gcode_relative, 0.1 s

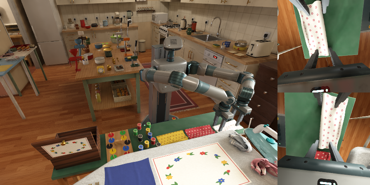R 625 127 813, 0 0 -100, 100 0 0, 46. L 617 282 813, 0 -1 -100, -100 -1 0, 46. Base. Camera 1228 -625 1633, -81 22 -54, 28 96 -3

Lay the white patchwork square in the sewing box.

T1 G91 G1 X-0.6 Y-0.2 Z0.1 A-0.1 B0.1 C0.0 S43.7
T2 G91 G1 X-1.1 Y-0.2 Z-0.3 A0.1 B0.2 C0.0 S43.6
